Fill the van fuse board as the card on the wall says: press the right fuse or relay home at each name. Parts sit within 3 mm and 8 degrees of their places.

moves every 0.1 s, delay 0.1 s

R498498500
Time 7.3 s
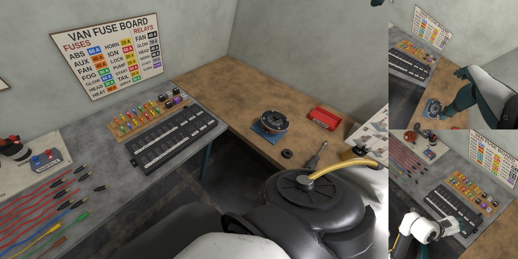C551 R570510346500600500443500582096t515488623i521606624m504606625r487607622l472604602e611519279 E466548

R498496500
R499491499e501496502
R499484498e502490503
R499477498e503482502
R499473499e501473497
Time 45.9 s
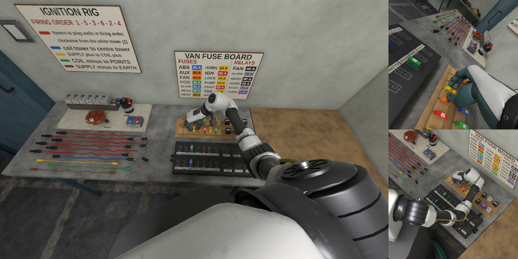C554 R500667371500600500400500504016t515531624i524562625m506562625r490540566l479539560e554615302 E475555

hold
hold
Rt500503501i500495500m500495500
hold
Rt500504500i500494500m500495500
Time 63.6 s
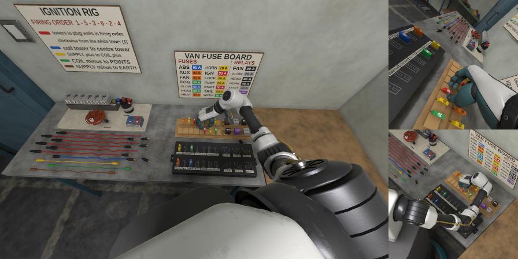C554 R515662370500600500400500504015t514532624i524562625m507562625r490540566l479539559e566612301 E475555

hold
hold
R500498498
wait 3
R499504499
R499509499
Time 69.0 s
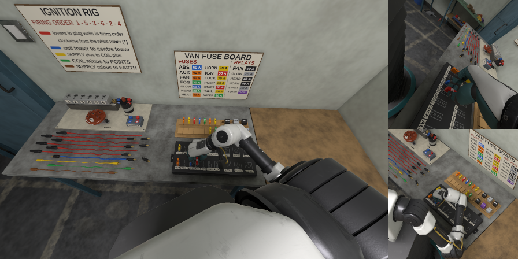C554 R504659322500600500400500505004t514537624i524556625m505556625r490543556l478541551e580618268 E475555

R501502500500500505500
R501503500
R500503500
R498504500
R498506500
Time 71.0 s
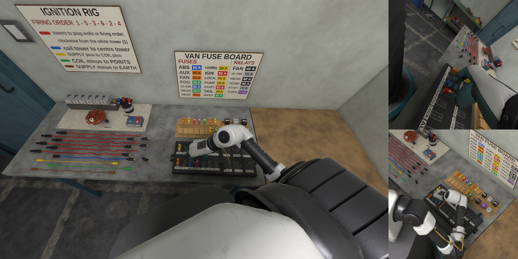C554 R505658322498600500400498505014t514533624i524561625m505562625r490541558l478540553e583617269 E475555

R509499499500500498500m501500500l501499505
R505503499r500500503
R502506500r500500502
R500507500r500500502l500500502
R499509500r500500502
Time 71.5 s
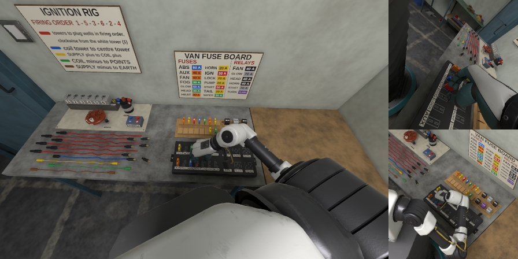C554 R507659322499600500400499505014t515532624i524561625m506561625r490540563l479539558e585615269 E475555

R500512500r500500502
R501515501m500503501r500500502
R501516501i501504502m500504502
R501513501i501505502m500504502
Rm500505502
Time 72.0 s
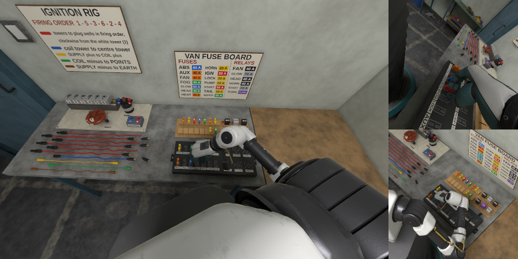C554 R507661322498600500400498505011t515532624i523557624m506559624r490540566l478539559e584616269 E475555

Ri501508503m500506503
Ri501509503m500506503
Ri501510503m500507503
R501505501i501511503
R500491502i502511504m501507504
R501484513i502510503
R506485531i500501500m501500500
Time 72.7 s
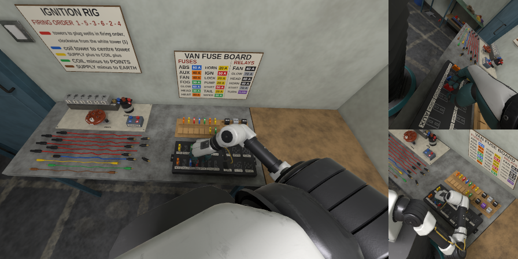C554 R507657324500600500400500505021t515532624i525568627m507566628r490540566l478539559e585615271 E475555

R512493546i499495498m500496498
R516498552i499494498
R517500553501499500500
R517501554i500498500
R515501552
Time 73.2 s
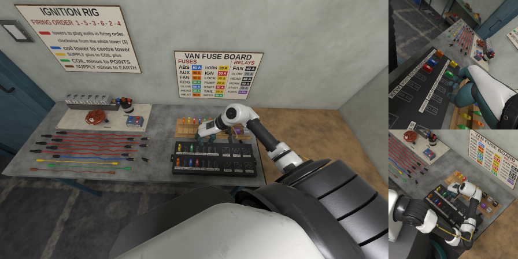C554 R515656347499600500400499504016t515532624i524563625m507563626r490540566l478539559e583613283 E475555

R514501550
R513503543
R510507533
R506509520
R503510508
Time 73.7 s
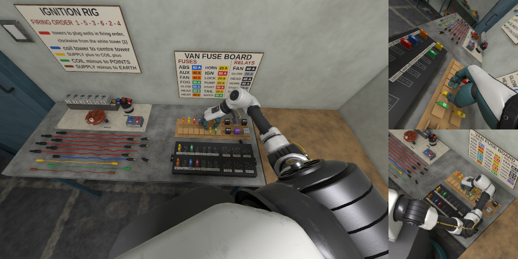C555 R522660369499600500400499504016t515532624i524562626m507562626r490540566l478539559e572610299 E475555

R501508501
hold
hold
hold
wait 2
R500498498
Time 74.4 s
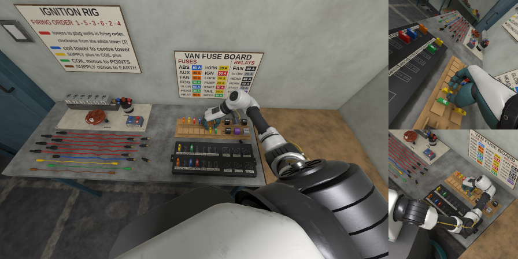C554 R522662370500600500400500504016t515532624i524562626m507562626r490540566l478539559e571611299 E475555

hold
hold
R499498499
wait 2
R499504499
R499509499
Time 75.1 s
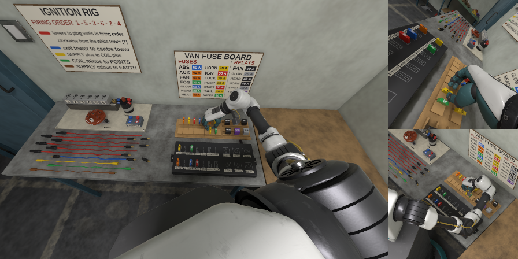C554 R522663370500600500400500504016t515532624i524562626m507562626r490540566l478539559e571611299 E475555

R499510499
R499507499
R499503499
hold
hold
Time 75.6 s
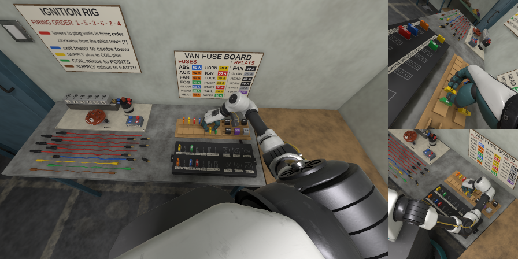C554 R522666370500600500400500504016t515532624i524562626m507562626r490540566l478539559e570612299 E475555

hold
Rt500504501i500494500m500494500
hold
Rt500505500i500494500m500494500
Rt500507499i500494499m500494499
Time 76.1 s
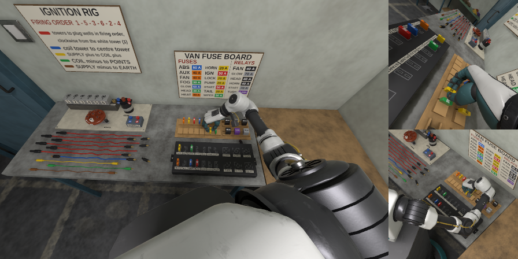C554 R522666370500600500400500504007t515535625i524557626m507557626r490540566l478539559e570612299 E475555

Rt500503499i500498499m500498499
Rt501510497i499496498m499496498r500500499l501500499
R500499499t502518493i498493497m499493496r500500497l501500497
Rt502522491i497490496m499490495
R499494499r500500497l501500497
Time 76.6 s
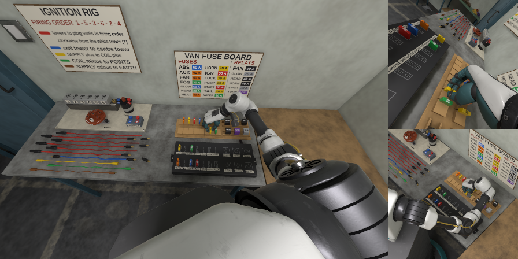C554 R522667370500600500400500504004t515537624i524556625m507556626r490540564l479539557e570612299 E475555

R499484499t502520493i498489496r500500497
R497473495i498489496l501501498
R492463489r500500497l500500498
R484467477499500499500
R474480463m499490495r500501497l500500498
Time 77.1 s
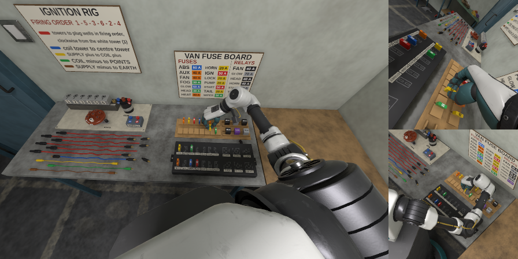C554 R519654365500600500400500504004t515537625i524556626m507556626r490540560l479539554e575610297 E475555

R468493453
R465497450500500501500
R464498450r500501498l500501499
R465499451
R466499452
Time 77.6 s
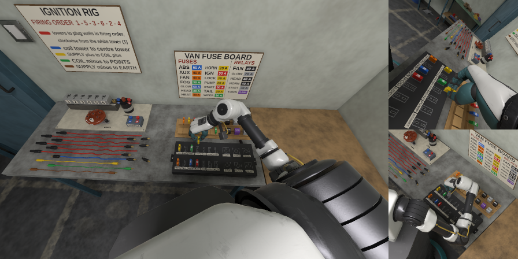C554 R502652341500600500400500504004t515537625i524556626m507556626r490542557l479540552e573618283 E475555

R467499454499501501500r499501499l500501499
R471502460
R477509469
R486513481
R494513492
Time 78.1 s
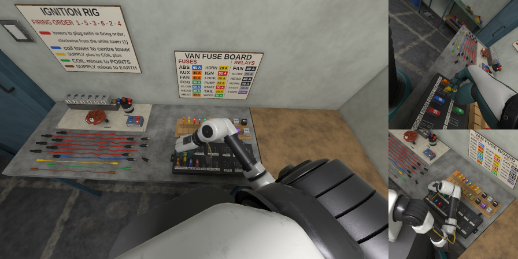C554 R489656323499600500400499505004t515537625i524556626m507556626r490542556l478541551e563626269 E475555

R499510498
hold
R499500500
hold
hold
hold
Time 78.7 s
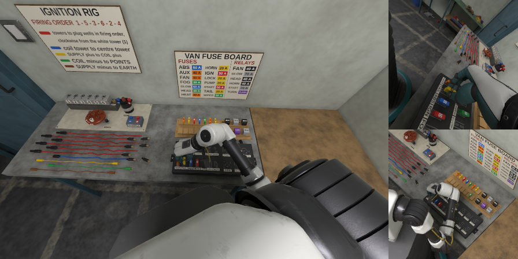C554 R489658322499600499400499505004t515537625i524556626m507556626r490542556l478541551e563626267 E475555

R499499500
R499499501
R498500501
hold
hold
hold
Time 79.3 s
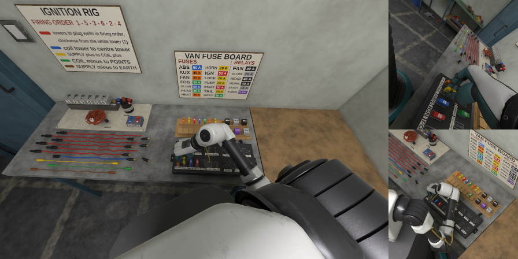C554 R489659323499600499400499505004t515537625i524556626m507556626r490542556l478541551e562626267 E475555

R499500500
R500501500
R500503499
R499503499
R498505500
R499505500
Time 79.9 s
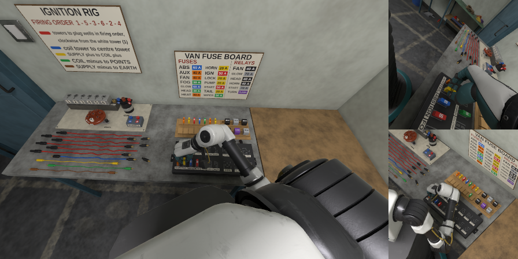C554 R489661323499600499400499505004t515537625i524556626m507556626r490542556l478541551e562627267 E475555

R499506500
R500506500501500499500
hold
hold
hold
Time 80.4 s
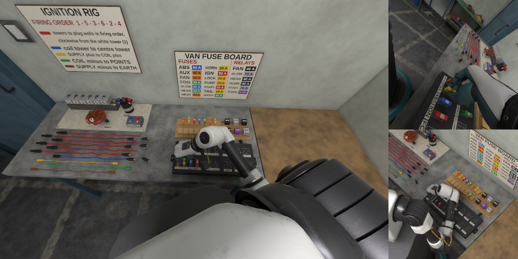C554 R489662323499600500400499505004t515537625i524555625m507556625r490542556l478541551e562627266 E475555

R499500500t501510497i499495498m499495498
R499499500t499500500i500499500m500499500
R499499500t500498500i500502500m500502500
Rt500496500i500504500m500504500
Rt500496499i500506499m500506499r500499502l500499501
R499498500i500505500r500498506l501498505
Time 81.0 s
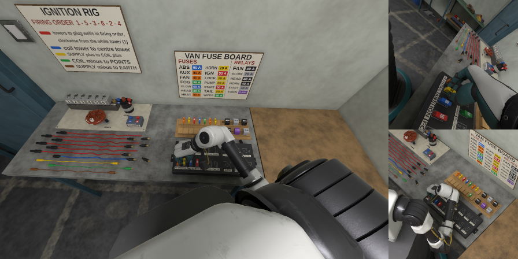C554 R489662323500600500400500505010t515533625i524559625m506559626r490542556l478541551e561627266 E475555

R499491500t500499500i500502500r500499505
R500484500
R505485499r500500502l500500502
R510491498m500499500r500500502
R510499498r500500502l500500502
